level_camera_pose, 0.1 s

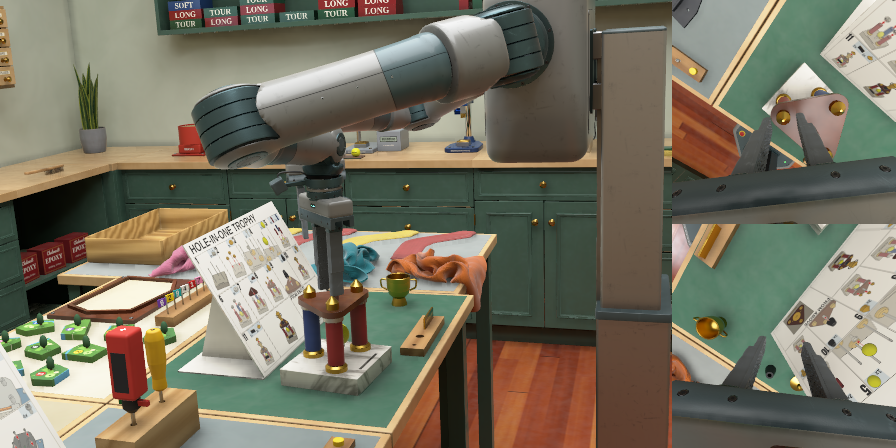R -63 435 1864, 1 100 0, -98 1 -18, 56. L -37 444 1463, 0 100 0, -45 0 89, 39. Base. Camera 642, -1 22 98, 100 6 0
R484609716501600500402501482056 L491611616500600500455500589039 B500500500

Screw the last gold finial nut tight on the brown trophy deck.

R483611737500600500402500482056 L491612616500600500455500589039
